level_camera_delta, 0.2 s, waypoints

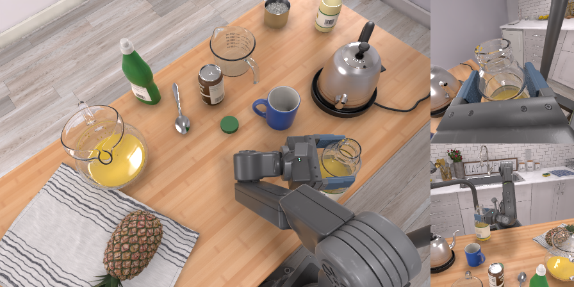R 209 588 247, 100 0 2, 2 0 -100, 75. Camera 762, -6 89 45, 100 7 0

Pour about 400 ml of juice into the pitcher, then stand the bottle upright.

R500500500500500500460
